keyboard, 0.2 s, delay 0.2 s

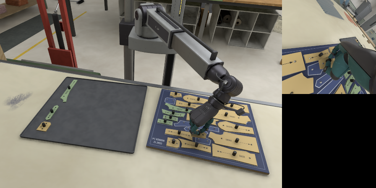R 259 631 541, 1 100 0, -91 1 -42, 0, tips 18 36 104, 19 58 104, 6 32 73, -8 29 66, -17 31 59. Base. Camera 685, 2 62 78, 100 -4 0

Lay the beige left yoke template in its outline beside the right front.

> d5 f8 e1
